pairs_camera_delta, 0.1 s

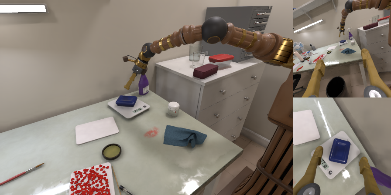R -93 -84 861, -50 71 50, 16 -49 86, 100. L 446 153 278, -64 -31 70, 77 -28 58, 100. Camera 507, -2 -87 -49

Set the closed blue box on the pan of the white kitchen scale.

done
